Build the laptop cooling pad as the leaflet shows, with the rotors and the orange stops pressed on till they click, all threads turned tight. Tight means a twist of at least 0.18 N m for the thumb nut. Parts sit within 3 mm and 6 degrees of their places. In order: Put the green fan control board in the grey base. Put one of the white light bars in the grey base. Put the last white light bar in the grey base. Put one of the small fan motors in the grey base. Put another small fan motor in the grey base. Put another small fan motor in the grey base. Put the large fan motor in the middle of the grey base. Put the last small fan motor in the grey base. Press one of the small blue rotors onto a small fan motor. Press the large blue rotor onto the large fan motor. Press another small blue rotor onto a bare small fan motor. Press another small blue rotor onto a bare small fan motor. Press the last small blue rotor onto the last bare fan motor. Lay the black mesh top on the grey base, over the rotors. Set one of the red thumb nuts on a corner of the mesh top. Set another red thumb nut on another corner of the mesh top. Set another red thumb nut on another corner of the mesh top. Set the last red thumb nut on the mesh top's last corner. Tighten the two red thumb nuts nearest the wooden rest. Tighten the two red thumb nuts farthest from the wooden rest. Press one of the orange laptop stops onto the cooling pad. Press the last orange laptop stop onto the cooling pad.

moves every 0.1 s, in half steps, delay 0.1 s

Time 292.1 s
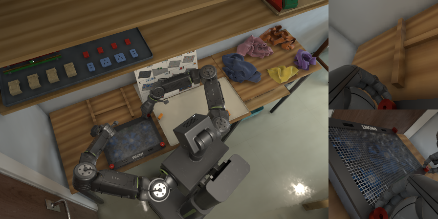C562 R488825415502600501424502435018t512525604i520556605m505556604r492534554l482533549e573759444 L418825382501600499582499443016t514474604i520446604m505444604r492466554l482467548e427749300

R502496495497612503500i497481493m500483493r500500498l501500498 L497498499502602499500t500474489i498514495m500515494r500500498
R501496496499616503500t505528487i497483494m501485494r500500498 L499498498502604499500t498479492i499511497m501511496r500500498l500500498
R499496498499620504500t505523490i498486496m501487495r500500498l500500498 L497496499503604501500t497484495i499507498m501507498r500500498l501499498e498522482
R499496498501620504500t505518494i497489497m501490497r500500498l500500498 L497496499504602501500t496490497i500504499m501505499r500500498
R497496499501622504500t504512496i498492498m500493498r500500498e428524495 L496498499504606499500t496494498i500502499m501503499r500500498l500500498
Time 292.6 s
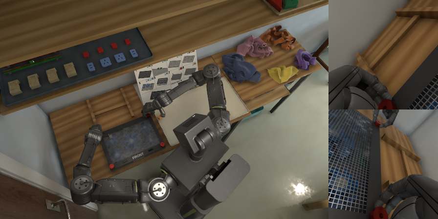C562 R488825414502600500401502513017t511527603i521556605m505556605r492534551l483533546e575758444 L418825381500600498521498402017t515475604i520446605m505445605r492466551l482466546e426753290

R497496499501624502500t503509497i498494498m500495498r500500498l500500498e394486482 L498498501504610499500t496495499i500501500m501502500r500499498l500500498
R499498496500628500500t502506499i499495499m500496499e359418460 L499498503503614497500t495496499m500502499l500499499
R499498498501628497500i499494499r499501499l500501499e340366431 L501496502503614497500t496493498i499503499m500504498
R503496501503630497500t503510497i499492498m500494498e339356404 L503496501503616497500t496491497m500505498r500499499
R503496503505628496500t504515495i498490497m500491497e362382396 L503498501503612497500t497490497i499504499
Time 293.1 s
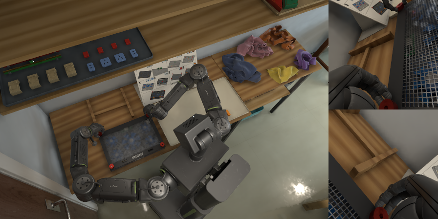C562 R487825414499600497449502586019t512525604i520556605m505556605r492534548l482533544e553751439 L417825381499600499445498417019t514476604i520445605m506444605r492465548l482465543e426764296

R503494503506598498500t504514495i498491497m500492497r500501499l500501499e403428415 L503496501503584497500t497488497i499505499m499507498
R503494501504556499500t503515495 L505496502501548497500t498483495i499508498m499510497r499499499
Rt503516495r500501499 L505496502m499510496l500500499
Rt502512497i499493499m500496499r500501499 Lt498485495m500509497
Rt502511497i499494498 Lt498489497i499504499m500506498
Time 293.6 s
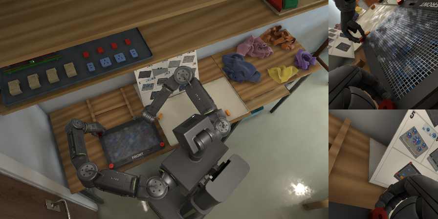C562 R487825414499600500508500600018t513525604i520555605m505555605r492535547l482535543e535735425 L417825381501600501410501457017t513475604i520446605m505445605r491464547l482465543e427767309

Lt498492498i500502500m500505499
Rt502509497i499494498m500497498 Lt498496499i500501500m500503499r500500501l500500501
Rt502508498i499495499 Lt498497499i500501500r500501502l500501502
R504496501t502509498 L506498500m500503499
Rt502512497i499493498m500495499 Lt499497499i500500499m500502499r500501502l501501502
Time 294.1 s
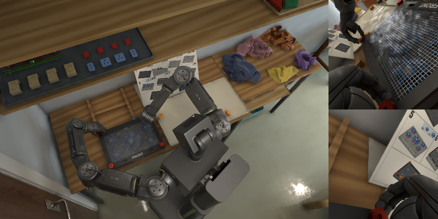C562 R487825414500600500508500600019t513524604i520556605m505555605r492536547l482535543e535735425 L417825381501600500410501457019t512477605i520446605m505444606r491465548l481466544e427767309

L504496501r500500503l501501502
R503496501t502513497i499492498m500494499 L504496501t500496499r500500503
Rt502512496m500495498 Lt500493499i500501500m500503499r500500501
Rt502510497i499494498m500497498 Lt500491498i499503500m500504499r500500499
Rt501508498i499496499m500498499 Lt500489497m500505498r500500498l500499499
Rt501505499i499498499m500499500 Lt500494499i500502500m500503499r500500499l500500499
R502494499500498500500t500501500i500499500m500499500e498490494 L504496501500498500500t500499500i501500500m500501500r500500501l500501500
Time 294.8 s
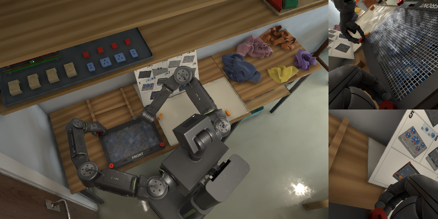C562 R487825414500600500508500600019t513523604i520555605m505555605r492536547l482535543e535735425 L417825382501600500410501457018t513477605i519447605m505445605r491465550l482466546e427767309

R502494499500492500500t500499500i500501500m500501500e498480488 L504494501500492500500t500501500i500498500m500499500l500501501
R504492499500482500500t500499500i500501500e502472487 L504492499501482502500t500502500i500497500m500498500
R504492499500462500500t500499500i500502500m500502500e513474495 L502492499501464502500t500502500i500497500m500497500
R504494501500428500500t500498500i500503500m500502500e538480517 L502494499500434500500t500502500i500497500m500496500e490482442
R502496499500398500500t500494500i500506500m500507500r500500501l500499502e567494540 L502496499500408500500t500505500i500494500m500494500r500500501l501500501
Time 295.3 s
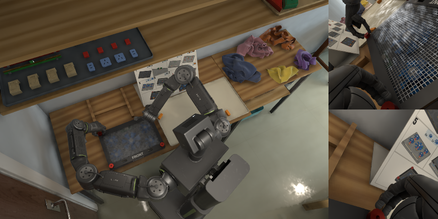C562 R488824414500600500494500600023t513522605i520558605m505557605r492536547l482535543e535731423 L418824382500600500416500445025t513480605i520444605m505442605r491465551l482467546e427767306

R504500499498380501500r500499503e598530569 L502498499500394500500r500500502
R503498497498374501500r500498506l500498505e628564589 L504498499500388500500i500496500l501500501
R504498499498372501500l500500503e646592591 L504498499502386499500r500500502l500500501
R505498502501374502500r500500502l500500502e644598573 L504496501502388499500l500500501
R506498504501380504500r500500502l500500501e620576547 L506496500504394499500l500500501e505448485
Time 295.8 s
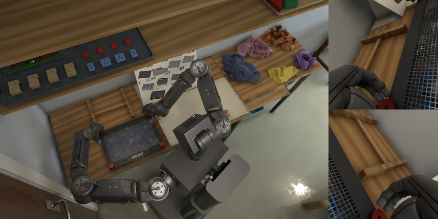C562 R487824414502600499420502559035t512516605i520563605m505563605r492534552l482534547e556737436 L417825381499600498480498402035t513485605i520438605m505437605r491465554l482467548e426759291

R506500504499386504500l500500501e590554526 L506496500504400499500r500500501l500500502e502482493
R503500501499394504500r500499502l500500501e557522512 L504496499503408501500i500499501
R500500500497402503500r500500502l501499502 L500496500503414501500
R497496503499408503500e502498499 L499496503503418501500r500501501
R495496504499410504500l501500501e507542508 L499496503503416501500
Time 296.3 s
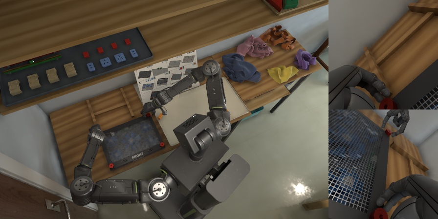C562 R488824414502600500402502483035t512516605i520563605m505563605r492534555l482533549e573747442 L418824381501600499547499412035t513485605i520437606m505437605r491465555l482467550e426754290

R497496503499408503500l500500501 L500498500501414502500
R502498499497398503500 L502498499499408503500e502504565
R502498499496386501500 L502498499499400503500e506490578
R501498497496376501500 L502498499498392501500e515472603
R501498496498372501500 L502500499498388501500e527450613
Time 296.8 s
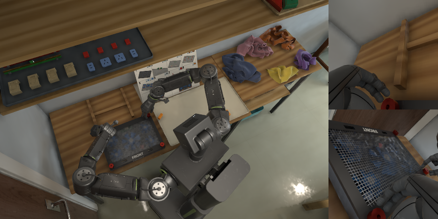C562 R488824415501600501438501421035t512516605i520563605m505563605r492534555l482533550e571757444 L418824382500600500592500460035t513485605i520437606m505437605r492466556l482467550e426754299

R501496496498394501500 L502498499498406501500e531448601
R501498496498434501500 L501496497499442503500
R501498497500470500500
L501496497498492501500
L501498497
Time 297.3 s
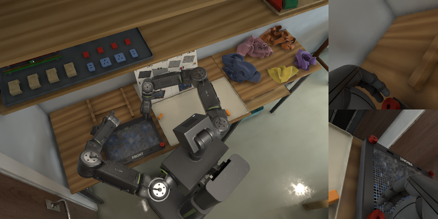C562 R488824414500600499491499400035t512516605i520563605m505563605r492534555l482533550e559763442 L418824382500600500600500508035t513485605i520437606m505437605r492466556l482467550e431747315

hold
hold
hold
R501500497 L499500498
hold
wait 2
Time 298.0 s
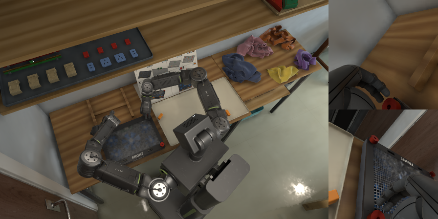C562 R488824414500600500491500400035t512516605i520563605m505563605r492534555l482533550e558763442 L417824382500600500600500509035t513485605i520437606m505437605r492466556l482467550e431747316

hold
R502504499500502500500t500505500i500495500m500495500 L500502500500502500500t500494500i500507500m500505500e502496506
R502506499500506500500 L499504503500506500500e503496509
R502506499501516502500t500505500i500495500m500495500 L499504503500514500500t500494500i500507500m500505500e502490499
R500504500501530502500t500505500i500495500m500495500 L502502499500528500500t500498499i500503499m500501499
R502500499501562502500t501510498i499495499m500495499r500500499l500500499e544486510 L501500497502556499500t501488497i499507498m500506498r500500499l501500499e498496488
R502500499500594500500t502523492i498489497m500490496r500500498l500500498 L503500497502584499500t502479493i499512496m499510496r500500497l501500498e481506428
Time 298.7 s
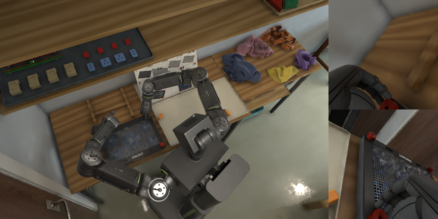C562 R488825414500600500483500401023t513521605i520557605m505557605r492534555l482533550e560763442 L417825382500600500600500501023t513479605i520444606m505442605r492466556l482467550e431745316

R501498497500616500500t503526490i498488496m500489495r500500497l501500498 L503498497502604499500t502477492i498513496m499511496e473536397
R501498497501622502500t503522492i499490497l501501498 L501498496502610499500t502474489i498514495m500512495l501500498e473554393
R499496498499616503500t503522492i499488496m500488495r500500498l501501498 L499498496503604501500m500513495r500500498l501500498
R501496497497604503500t502521493i498489497m499489496r500500498e516432492 L499498496503594501500t500477490m500512495r500500498e493526431
R502498495496596501500t502518494i498491497m499491497r500500498l500500498e515480499 L499498496502588499500t499482493i498511497m500509497r500500498l500500498e497522444
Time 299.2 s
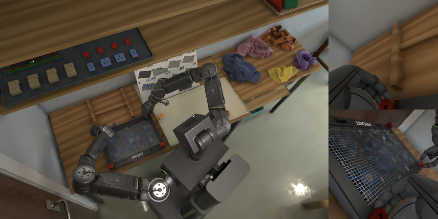C562 R488825415501600502419502442017t513525604i521555605m506555605r492534552l483533547e572753443 L417825382500600499578499437016t515474604i520446605m505444604r492466553l483467547e427750298

R502498495498600501500t501515495i498493498m499492497r500500498l500500498e519532506 L501498497500590500500t498486495i498509497m500507497r500500498l500500498
R501498497499610503500t502510497i499495499m500494498r500500498 L501498497500596500500t497491497i499507498m500505498r500500498
R500496500501616504500t503508498i499496499m500494498r500500498l500500498 L499498498502600499500t497494498i499505498m500504499r500500498l500499498e497526486
R498496501501620504500t504507498r500501498 L497498499502602499500t498495499i499505499m500504499r500499498
R498498501501622502500t503508498i499494498m500492497l500501499e423520491 L497498499504606499500t499491498i499506499m500506499
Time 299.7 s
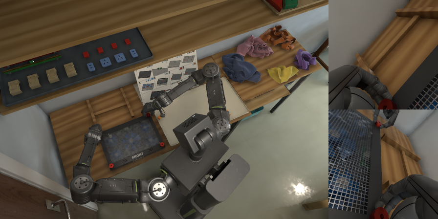C562 R488825414502600500401502513018t512525604i520556605m505557605r492534549l482534545e574756444 L418825382500600498521498402018t513475604i520446605m505444604r492467549l482467544e426753290

R500498500501626502500t502511497i499492498m500491497l500501499e393480480 L499498498504610499500t500484495i499509497m500508497l500499499
R500498500502628499500t501513496i499492498m500491497r499501499e363434459 L500498500504612499500r500499499
R502498499504628499500t501515496i499492498m500491497l500501499e347390433 L500498500503614497500t498487496i499508498m500506498
R503498501503630497500t501514496e347378407 L502498499503614497500t498488496i498507498l500499500e507530593
R503496503503628497500t502513496i499493498r500501499e364394397 L502498499503612497500r499499499
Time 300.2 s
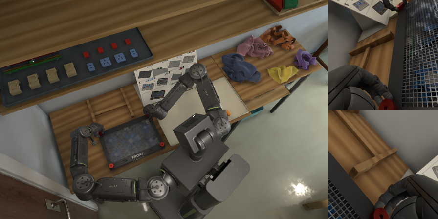C562 R487825414500600498449502586018t512525604i520555605m505556605r491535547l482535543e553749439 L417825382499600499445498417017t514475604i521446605m505444604r492465548l482466543e426764296

R503496501503598497500t502510497i499494498m500493498e406434418 L503496501501584497500t498490497m500505498
R504496501504556499500t501509497m500494498 L504496501499548498500i499507498
Ri499496499 L504496501500520500500m500506498r500499500
R504496501502506499500t500506498i499497499m499495498 Lt498489497
Rt501508498
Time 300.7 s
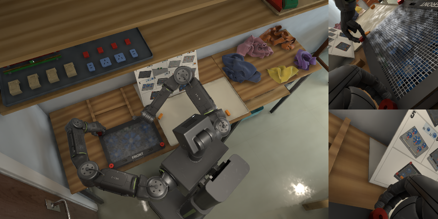C562 R487825414500600500508500600018t513524604i520554605m506556605r491536547l482535542e535735425 L417825382501600500410501457018t514475604i520446605m505444605r491464547l482465543e428767310

Rt501511497i499495499m500494498
Rt501508498i499497499m500496498 Lt499492498i499505499m500505499
R504496499500498500500t500502500i500499500m500499500e499492496 L503496501500498500500t500498500i500501500m500501500
R504494499500494500500t500499500i500501500m500501500e497484491 L503494501500494500500t500501500i500499500m500499500
R504492499500484500500t500499500i500502500m500502500e502472489 L502494499500484500500t500501500i500499500m500499500
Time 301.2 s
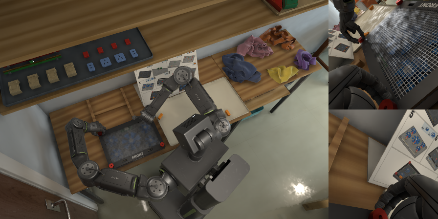C562 R487825414500600500509500600019t513523604i520555605m505556605r491536547l482535542e534735424 L417825382500600500410501457019t513476604i520446606m505444605r491464547l482465543e428767310

R502492499500466500500t500498500i500502500m500502500e510472492 L504492499498468501500t500502500i500498500m500498500
R502494499500434500500t500498500i500502500m500503500 L502494499498440501500t500502500i500498500m500498500
R502498499500404500500t500494500i500505500m500505500r500500501l500500501e559490535 L502496499500412500500t500506500i500492500m500494500r500500501l500500501
R504500499500382500500i500505500m500505500r500499503l500499503e593518567 L502498499500396500500r500502503l500502502
R505500496498374501500i500504500l501498505e622558589 L504498499503388501500m500497500r500502506l501502505
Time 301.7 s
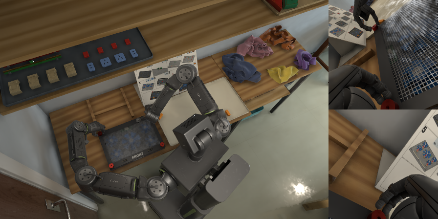C562 R487824414500600500476500597027t513520604i520558605m505560605r492536547l482535543e539730425 L417824382500600499427499432027t513480604i521441606m505440605r491464547l482465543e426765302

R504498499498372501500r500498505l500499503e642586592 L504496499503386501500t500502500i499499500r500501504l500501503
R504498501499374503500i500501500r500500503l501498503e646596578 L504496501503388501500r500500503
R504498505501378504500r500500503l501499502e629580553 L506496500504394499500t500501500r500500502l500500501e505442483
R504498505499384504500r500500503l501499502e600558531 L506498498504400499500e504472492
R503498503499394504500r500500502e564530514 L506498498504406499500r500500502l500500501
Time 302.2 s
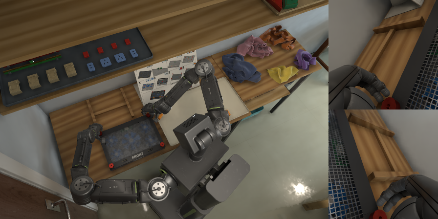C562 R488824414502600500408502539035t513516604i520563605m505563605r492535552l482532548e565744441 L417824382499600498500498400035t513484604i520437606m505436605r492466553l481466547e426755290

R500498500497402503500l500500501 L502498499502414499500l500500501
R499498503499410503500r500500501e501488497 L501496502503418501500
R497496503499414504500e504526505 L499496503503420501500r500501501l501500501
R497496503499412503500l500500501e509572514 L500496500501418502500
R500498500499406503500 L503498501501414502500
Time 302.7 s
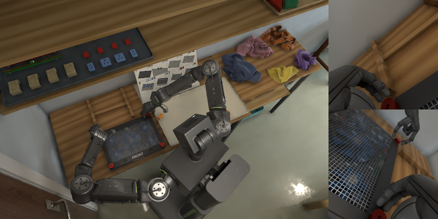C562 R488824414502600501405502468035t513516604i520563605m505563605r492534555l482532549e572746442 L417824382501600500559500420035t513484604i520437606m505436605r492466555l482467549e426754292

R502498499498392501500 L502500499498406501500l500501501
R502498499496382501500 L502500499500396500500e511488592
R501498497496374501500e423540491 L502500499498390501500e522464611
R501498496496380501500 L502498499498396501500e531448614
R501496496498416501500 L501496497499426503500
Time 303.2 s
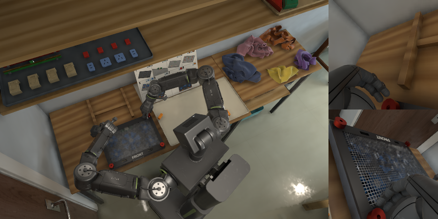C562 R488824415501600501456501410035t513516604i520563605m505563605r492534555l482532550e567761443 L417825382501600501597499477035t513484604i520437606m505436605r492467556l482467550e427752306

Le518474545
L501496496498486501500
hold
R502500499 L502498499
hold
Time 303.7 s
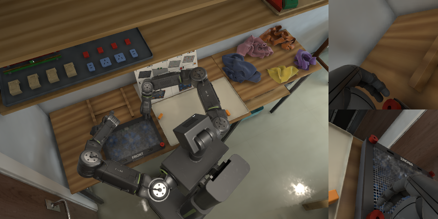C562 R488824414500600500491500400035t513516604i520563605m505563605r492534555l482532550e558763442 L417824382500600500600500509035t513484604i520437606m505436605r492467556l482468550e431746316

hold
R502504499t500503500i500497500m500497500 L503502501500502500500t500497500i500504500m500504500
R504506499501504502500t500505500i500496500m500495500 L503506503500506500500t500495500i500506500m500505500e503496509
R504506499501514502500i500496500m500495500 L503506501500516500500i500506500m500505500
R502502499501530502500t500504500i500496500m500495500 L502502499500530500500t500496500i500505500m500505500
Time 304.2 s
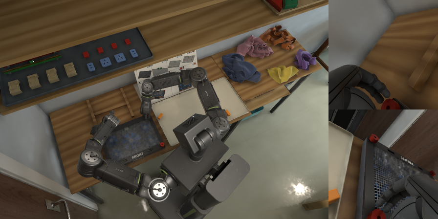C562 R488825414500600500490500400030t513518604i520560605m505561605r492534555l482532550e559763442 L417825382500600500600500508029t513482604i520440606m505440605r492467556l482468550e431746317

R502500499500562500500t500504500i500496500m500496500e543486508 L501500497500558500500t500496500m500504500e496498482
R502500499500594500500i500499500m500498500 L501500497500584500500t500496499i500504499m500502499r500500499e483506432
R502498499500616500500t501515496i499493498m500493497r500500499l500501498 L503500497500602500500t501486496i499509497m500506497r500500498l500499498e474534401
R502498499501622502500t503527489i498487496m500486494r500500497l501500498 L501498497502608499500t502477491i499513495m500511495r500500497l501500498e474552395
R501496497499614503500t504530486i498484495m499484493l501500498 L499496496503602501500t502476490i498514495m499513494l501500498
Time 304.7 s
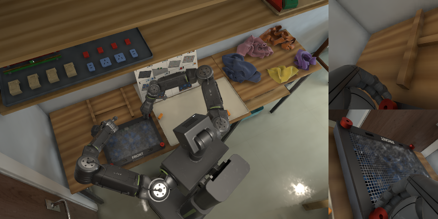C562 R488826415501600501445502417020t512524604i520556605m505556605r492534555l482533550e568759443 L418825383500600499593499464019t514476604i520445605m505444605r492467555l482467550e429747307

R502496495499602503500t504527488i498485495m499486494r500500498l501500498e514428491 L499496496503592501500t501475490i498515495m499515494r500500497l501499498
R504496494497594503500t504526489i497484495m499486494r500500498e511470496 L499496498503584501500l501500498e496520446
R504496492498598501500t503522491i497487496m500488495r500500498l500500498e519530506 L501498497502588499500t500477491i498514496m500513495r500500498l500500498
R501496496499606503500t503515495i498491497m500492497r500500498l500500498 L501498497501594497500t499482494i498509497m501509497r500500498l500500498
R500494500501616504500t503509497i499494498m501494498r500500498 L499498498502600499500t498488496i499506498m501506498r500500498e498520484
